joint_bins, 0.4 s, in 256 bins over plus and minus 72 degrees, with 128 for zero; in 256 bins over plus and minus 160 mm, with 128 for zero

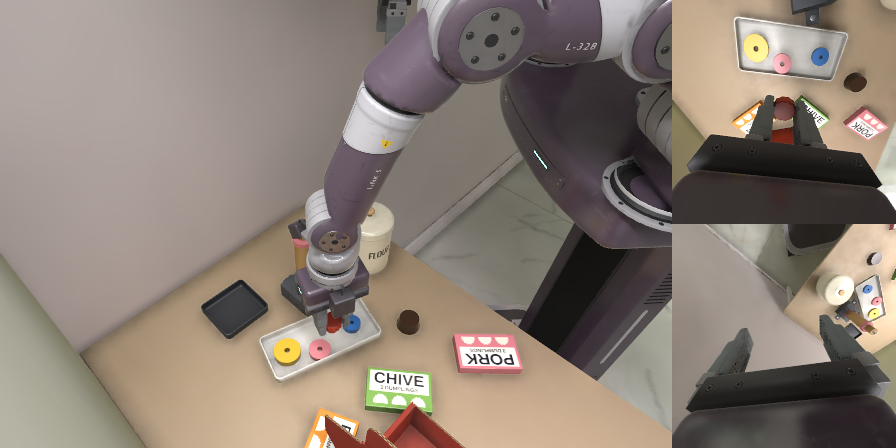R joints 12 -5 24 119 0 42 -12, 333 -245 406, 0 0 -100, 0 100 0, 94. L joints 0 46 32 83 1 19 108, 459 186 151, 0 -1 -100, -94 -33 1, 29. Torso joints 736. Base. Camera 488 588 783, -5 -69 -72, -100 6 1

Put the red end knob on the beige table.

128 128 128 128 128 128 128 255 136 149 130 114 128 118 94 57 128 128 128 128
